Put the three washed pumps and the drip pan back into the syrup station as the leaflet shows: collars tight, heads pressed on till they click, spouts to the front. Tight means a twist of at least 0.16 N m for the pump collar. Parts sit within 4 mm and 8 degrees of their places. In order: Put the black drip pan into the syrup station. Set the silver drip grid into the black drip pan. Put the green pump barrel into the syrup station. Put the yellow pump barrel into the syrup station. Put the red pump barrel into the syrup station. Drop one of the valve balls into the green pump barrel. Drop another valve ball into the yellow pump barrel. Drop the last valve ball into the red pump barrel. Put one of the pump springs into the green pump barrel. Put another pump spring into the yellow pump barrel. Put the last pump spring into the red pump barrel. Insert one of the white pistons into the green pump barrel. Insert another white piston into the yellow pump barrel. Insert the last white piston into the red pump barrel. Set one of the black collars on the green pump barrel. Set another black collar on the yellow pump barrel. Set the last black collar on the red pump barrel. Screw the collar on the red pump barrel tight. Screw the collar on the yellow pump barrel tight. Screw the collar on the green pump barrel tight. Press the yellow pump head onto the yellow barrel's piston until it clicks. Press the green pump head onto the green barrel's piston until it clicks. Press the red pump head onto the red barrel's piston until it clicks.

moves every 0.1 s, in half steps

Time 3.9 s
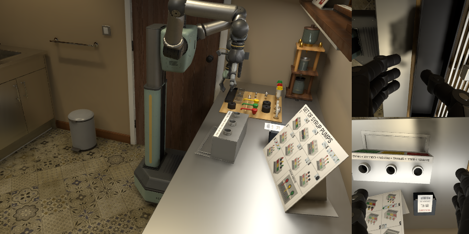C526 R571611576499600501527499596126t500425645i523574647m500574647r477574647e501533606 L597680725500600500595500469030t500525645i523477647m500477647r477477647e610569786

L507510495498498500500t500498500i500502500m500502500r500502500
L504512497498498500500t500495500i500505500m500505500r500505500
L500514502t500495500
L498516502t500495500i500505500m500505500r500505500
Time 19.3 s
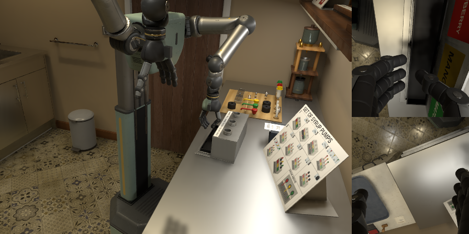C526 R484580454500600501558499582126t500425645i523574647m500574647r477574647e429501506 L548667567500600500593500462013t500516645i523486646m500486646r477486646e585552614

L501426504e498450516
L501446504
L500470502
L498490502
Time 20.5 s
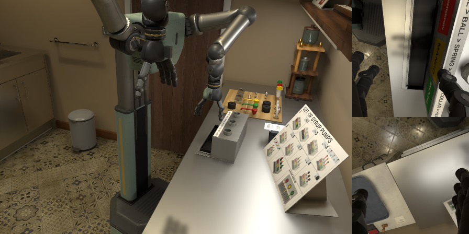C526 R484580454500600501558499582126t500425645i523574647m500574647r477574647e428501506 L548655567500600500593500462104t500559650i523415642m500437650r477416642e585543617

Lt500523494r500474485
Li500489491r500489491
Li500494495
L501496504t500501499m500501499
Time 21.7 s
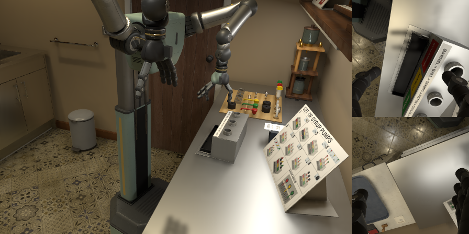C526 R484580455500600501558499582126t500425645i523574647m500574647r477574647e429501506 L559643592499600497599500490090t500558646i523397629m500449647r477402633e593536647

L543506597498474500500t500493499m500512500
L544510599498474500500t500492499m500512500
L546514599498474498500t500492500m500511500e493524624
L544516599498474498500t500492500m500511500e486540633
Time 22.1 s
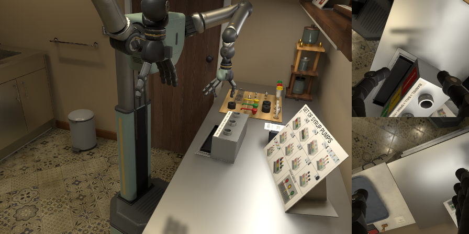C526 R484580454500600501558499582126t500425645i523574647m500574647r477574647e429501506 L569646613500600494600500510069t500550645i523397629m500463647r477402633e594541675

L543516597498476498500t500491500m500511500e476562638
L546516599498474498500t500491500m500505500e460560635
L546516599498474498500t500491500m500505500
L545516597498474498500t500490500
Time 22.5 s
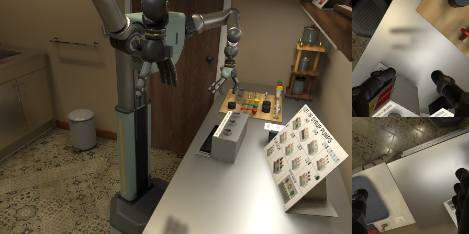C526 R485580455500600501558499582126t500425645i523574647m500574647r477574647e429501506 L579649635502600492596500528051t500540645i523397629m500471647r477402633e585554706

L543516595498474498500t500489500
L543516593498474498500t500498499i500501501m500504499
L543516595498474498500t500493498i500504503m500513496r500497498
Re504502499 L543516597500474498500t500498500i500500501m500499500r500495496e418542564
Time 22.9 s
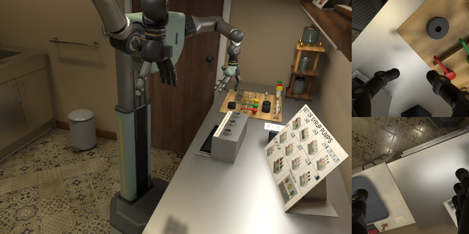C526 R484580455500600501558499582126t500425645i523574647m500574647r477574647e429501506 L589653655504599490588501547036t500533644i523399630m500479645r477401632e566568728

L544516599500474498500t500496500m500496501e424518553
L543516597500474498500t500497501e435496541
L545514595497474496500e444484532
L543514595497474496500e451484525
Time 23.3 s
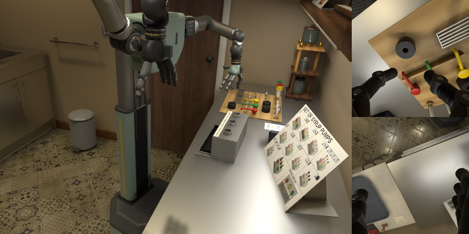C526 R485580455500600501558500582126t500425645i523574647m500574647r477574647e429501506 L599657677507599490578501563039t500530645i523398629m500473647r477398630e550569738

L543514595499474496500
L543516595499474496500
L543516595497474496500
L543518595497474496500e481506507
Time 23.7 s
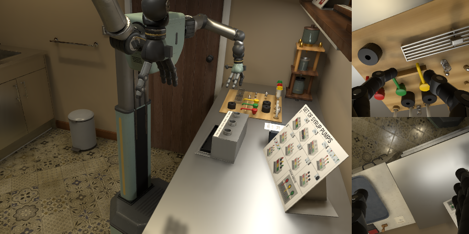C526 R485580455500600501558500582126t500425645i523574647m500574647r477574647e429501506 L609661698511599490564501577039t500529645i523398629m500473647r477398630e542567741

L541524591499474496500e490508503
L540530589499474496500e498504500
L533540578500476498500
L526548561500478498500
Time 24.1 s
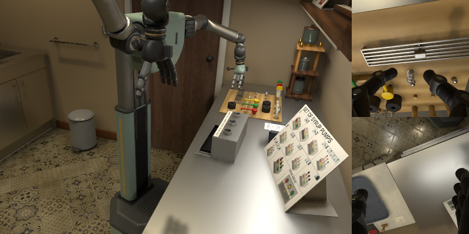C526 R485580455500600501558500582126t500425645i523574647m500574647r477574647e429501506 L617669717514599491548501588039t500529645i523398629m500473647r477398630e541568742

L515546534500486498500
L504538514502492498500
L498520502502496498500
L498504500500498498500
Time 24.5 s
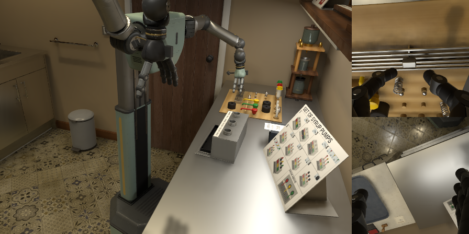C526 R485580455500600501558500582126t500425645i523574647m500574647r477574647e429501506 L619676720515599493543500590039t500529645i523398629m500473647r477398630e544569740

hold
L496496499
hold
L498500500
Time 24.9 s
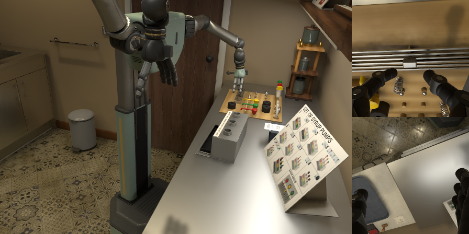C526 R485580455500600501558500582126t500425645i523574647m500574647r477574647e429501506 L619676720516598492543500590039t500529645i523398629m500473647r477398630e544569741

L498506500500498500500
L496512501500496500500t500498500m500502500
L496518501t500494500m500505500
L496520501t500491500m500508500
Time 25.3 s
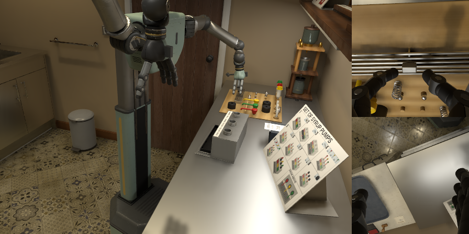C526 R485580455500600501558500582126t500425645i523574647m500574647r477574647e429501506 L618679720516599493541500591033t500526645i523398629m500475647r477398630e545569740

L498518500t500489500m500510500
L498514500t500498499m500502499
Lt500494498i500503502m500509497r500501500
Lt500490495i500506505m500517493r500503503
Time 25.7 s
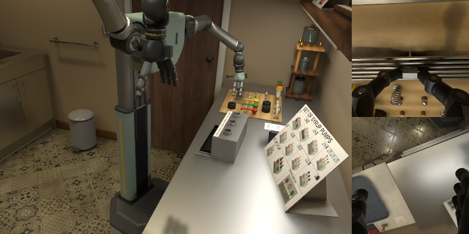C526 R485580455500600501558500582126t500425645i523574647m500574647r477574647e429501506 L619682720516599493541500591021t500520644i523399630m500482646r477400632e547569739

Lt500485494i500506505m500522491r500506505
L498498500i500506505r500507505
Lt500485495i500506505m500521492r500507505
L498498498i500507505r500507505
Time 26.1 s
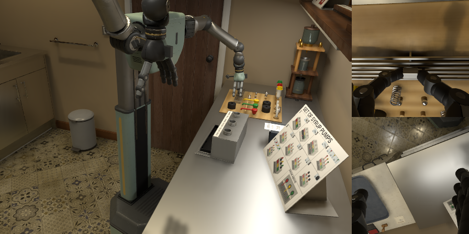C526 R485580455500600501558500582126t500425645i523574647m500574647r477574647e429501506 L619682720516598493541500591018t500519644i523406636m500483645r477408638e547569739

Lt500486495i500507504r500507504
Li500507504m500521491r500506504
Li500507504r500505503
Li500507504r500505502
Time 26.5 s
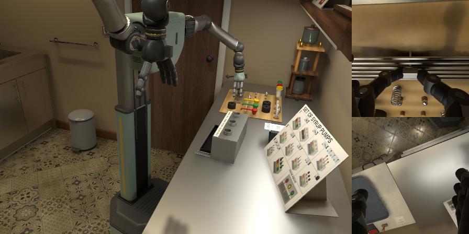C526 R485580455500600501558500582126t500425645i523574647m500574647r477574647e429501506 L619682720516598493541500591018t500519644i523415641m500483646r477415642e547569739

L496498499i500507504r500503501e496504501
Li500506503r500503501e496510503
Lr500504502
hold
